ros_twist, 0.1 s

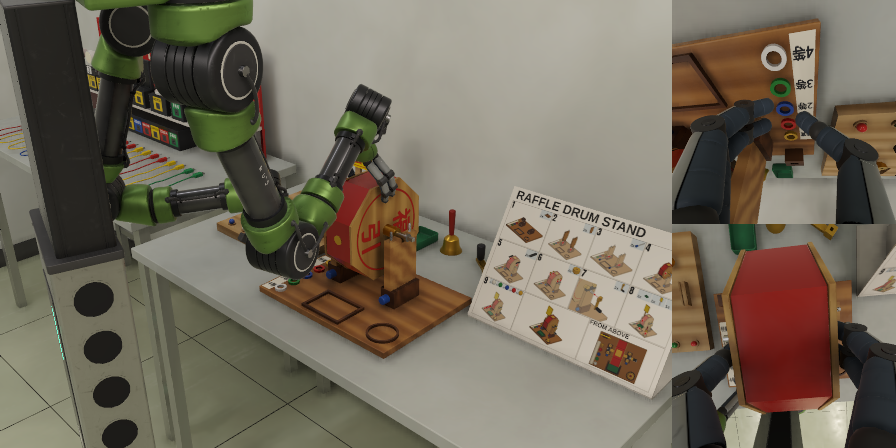R 514 98 268, 33 9 -94, 30 -95 2, 79, tips 0 -48 145, 12 48 146, -12 48 146. L 354 215 84, 34 1 -94, -7 100 -1, 23, tips 0 21 145, 12 -19 146, -12 -20 146. Base. Camera -217 -1250 905, 39 82 -43, 90 -44 -3

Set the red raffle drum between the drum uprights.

right_twist: {linear: {x: 0.000, y: -0.001, z: -0.024}, angular: {x: 0.00, y: 0.00, z: 0.00}}
right_gripper: {position: 0.064}
right_thumb: {thumb_x: 0.000, thumb_y: 0.000, thumb_z: 0.000}
right_index: {index_x: 0.000, index_y: 0.000, index_z: 0.000}
right_middle: {middle_x: 0.000, middle_y: 0.000, middle_z: 0.000}
left_twist: {linear: {x: 0.000, y: 0.000, z: 0.000}, angular: {x: 0.00, y: 0.00, z: 0.00}}
left_gripper: {position: 0.023}
left_thumb: {thumb_x: 0.000, thumb_y: 0.000, thumb_z: 0.000}
left_index: {index_x: 0.000, index_y: 0.000, index_z: 0.000}
left_middle: {middle_x: 0.000, middle_y: 0.000, middle_z: 0.000}
cmd_vel: {linear: {x: 0.000, y: 0.000}, angular: {z: 0.00}}
